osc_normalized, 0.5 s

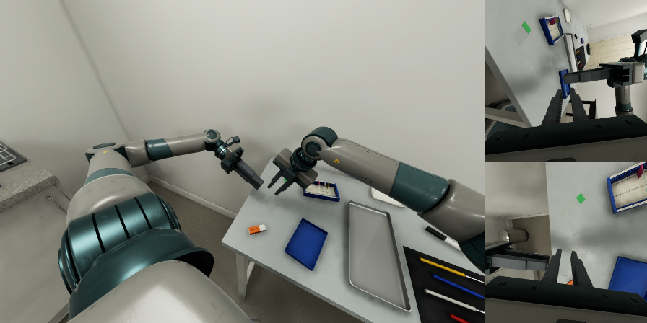R 485 289 96, -5 37 -93, 14 -92 -38, 24. L 449 338 108, 14 -91 -38, 6 -38 92, 20. Base. Camera 113 67 568, 53 56 -63, 73 -68 0

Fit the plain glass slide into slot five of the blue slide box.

[-0.002, -0.002, 0.000, 0.000, 0.000, 0.000, 0.66, 0.009, -0.043, -0.019, 0.000, 0.000, 0.000, 0.69, 0.000, 0.000, 0.000]
